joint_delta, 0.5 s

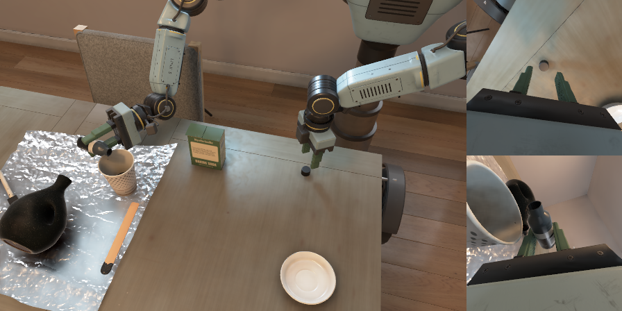R joints 69 65 -120 66 -38 -55 -110, 541 -668 139, 84 -54 -1, -3 -6 100, 32. L joints 87 -16 -117 69 -82 65 25, 380 -137 69, -1 1 -100, 85 52 0, 46. Torso joints 292. Camera 1051 -162 824, -63 -17 -76, -26 97 -1

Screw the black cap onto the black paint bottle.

R496484485485484446393493
